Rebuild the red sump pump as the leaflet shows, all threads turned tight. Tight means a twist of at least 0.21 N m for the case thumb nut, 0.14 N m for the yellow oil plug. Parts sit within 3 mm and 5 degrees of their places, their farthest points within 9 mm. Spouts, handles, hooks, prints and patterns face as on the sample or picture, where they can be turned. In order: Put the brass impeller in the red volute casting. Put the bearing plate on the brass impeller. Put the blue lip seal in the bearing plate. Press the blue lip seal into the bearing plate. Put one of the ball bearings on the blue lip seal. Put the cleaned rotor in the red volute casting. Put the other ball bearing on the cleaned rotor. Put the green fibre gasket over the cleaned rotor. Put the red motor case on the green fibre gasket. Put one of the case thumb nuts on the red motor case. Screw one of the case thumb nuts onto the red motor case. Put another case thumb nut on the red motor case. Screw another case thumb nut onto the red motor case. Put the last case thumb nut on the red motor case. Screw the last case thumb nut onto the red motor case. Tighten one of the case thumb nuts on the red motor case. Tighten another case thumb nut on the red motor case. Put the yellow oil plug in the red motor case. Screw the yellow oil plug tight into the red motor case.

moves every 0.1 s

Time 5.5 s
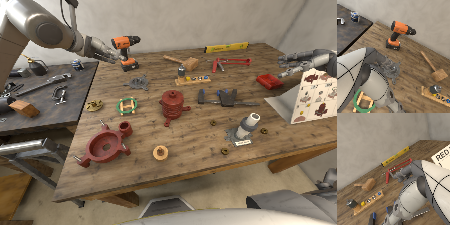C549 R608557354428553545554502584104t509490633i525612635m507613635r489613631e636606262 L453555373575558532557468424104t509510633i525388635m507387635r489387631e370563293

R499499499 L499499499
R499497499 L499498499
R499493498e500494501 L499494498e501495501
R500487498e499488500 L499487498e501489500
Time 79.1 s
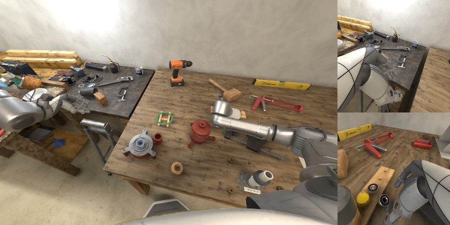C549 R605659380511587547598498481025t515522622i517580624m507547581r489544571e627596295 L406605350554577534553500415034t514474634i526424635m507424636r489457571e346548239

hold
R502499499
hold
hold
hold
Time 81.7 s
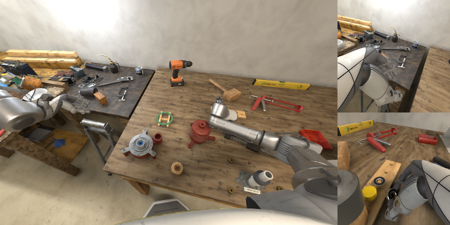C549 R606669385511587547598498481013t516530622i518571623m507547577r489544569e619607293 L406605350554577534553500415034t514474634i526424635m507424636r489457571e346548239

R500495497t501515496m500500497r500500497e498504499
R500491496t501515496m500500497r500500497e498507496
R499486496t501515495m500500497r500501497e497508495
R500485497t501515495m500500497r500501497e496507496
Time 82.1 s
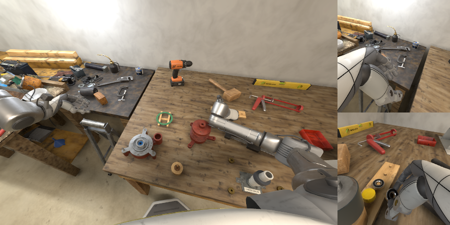C549 R606665384511588547598498481012t516530623i518571623m507547573r489544565e619609291 L406605350554577534553500415034t514474634i526424635m507424636r489457571e346547239

R500487498t501515495m500500497r500501497e496506498
R501490499t501512496i502489497m500500497r500501497e496504500
Rt500510497i501491498m500500497e497502501
Rt500506497i501495499m500501498r500501498
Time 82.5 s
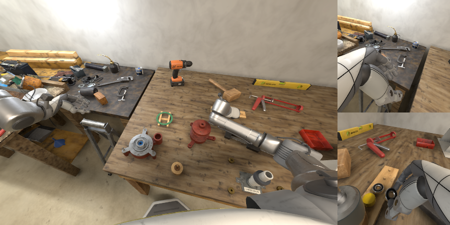C549 R606661384511588547598498481011t516531623i518570623m507547570r489546561e619611290 L406605350554577534553500415034t514474634i526424635m507424636r489457571e346548239

Rt500506498m500501498r500501499
Rt500506498m500502499
R500499499t500506498e502493506
Re509480513
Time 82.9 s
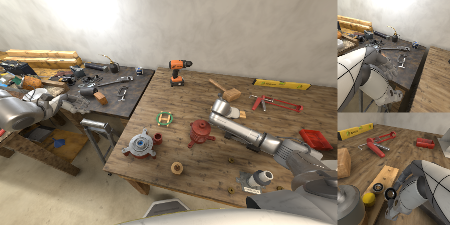C549 R606661384511587547598498481012t516530622i518570623m507549568r489546560e619610290 L406605350554577534553500415034t514474634i526424635m507424636r489457571e346548239

Rt500507498e513471518
R501499499500500500500t500509497i501494498e512468519
Rt500510496i501493497e509467519
Rt500511496i501491497e506469519
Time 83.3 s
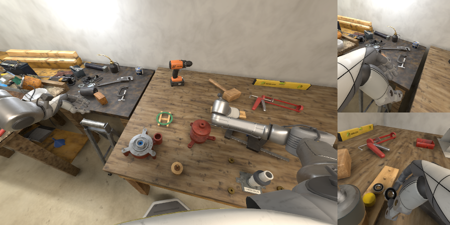C549 R606661384512587548598497481012t516531622i518570623m507549568r489546560e625596297 L406605350554577534553500415034t514474634i526424635m507424636r489457571e346547239

Rt501513496i502490496e503479513
Rt501514495i502488495
Rt500512496i501491497
Rt500507498i500495499
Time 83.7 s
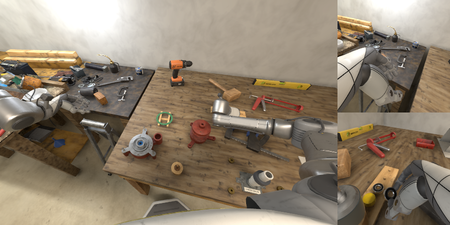C549 R606661384512587548598497481012t516531622i518570623m507549568r489546560e626591300 L406605350554577534553500415034t514474634i526424635m507424636r489457571e346547239

Rt500506498i501497499
Rt500506498
R497496497499498500500t500506498i501496499
R490491494498495501500t500507498i501494499e501503496
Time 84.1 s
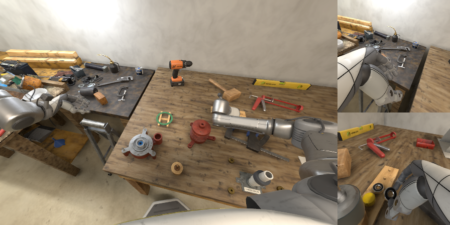C549 R606661384511587547598497482012t516531622i518570623m507549568r489546560e626590300 L406605350554577534553500415034t514474634i526424635m507424636r489457571e346547239

R481484491498491501500t500507498e502510490
R473478487497487501500t500507498e504507490
R468473486496484502500t500508498i500493498
R466471486496483502500t500510497i501492497
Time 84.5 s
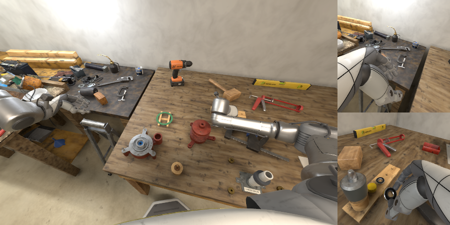C549 R596653380502590544600499497012t516531622i518570624m507549568r489546560e629592296 L406605350554577534553500415034t514474634i526424635m507424636r489457571e346547239

R465472485496482502500t500511496i501491496
R465472485495482502500t501513496i502489496e505485505
R465472485495483503500t501514495i502488496e503484507
R465473485495483503500t501516494i502487495e500487508
